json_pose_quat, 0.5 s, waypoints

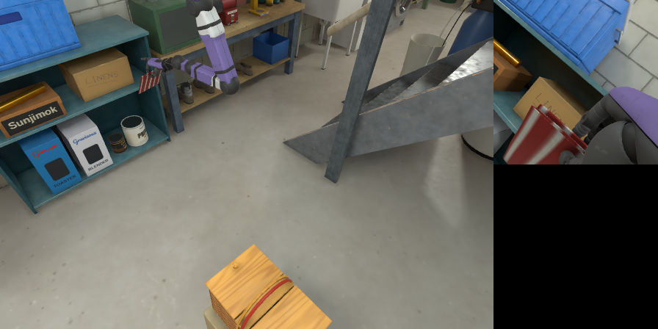R 219 315 843, 30 44 -84, 48 69 54, 5, tips 18 39 120, 22 60 122, 2 57 123, -17 138 97, -27 53 107. Base. Camera -1434 24 1714, 70 -11 -71, -16 -99 0
{"arm": {"position": [0.219, 0.315, 0.843], "rotation": [0.082, 0.288, 0.916, 0.267], "gripper": 0.005, "thumb": [0.018, 0.039, 0.120], "index": [0.022, 0.060, 0.122], "middle": [0.002, 0.057, 0.123], "ring": [-0.017, 0.138, 0.097], "little": [-0.027, 0.053, 0.107]}, "base": [0.000, 0.000, 0.000]}

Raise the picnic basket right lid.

{"arm": {"position": [0.219, 0.314, 0.843], "rotation": [0.082, 0.288, 0.916, 0.268], "gripper": 0.000, "thumb": [0.016, 0.064, 0.106], "index": [0.021, 0.047, 0.118], "middle": [0.005, 0.043, 0.115], "ring": [-0.017, 0.137, 0.098]}, "base": [-0.106, -0.074, 0.145]}
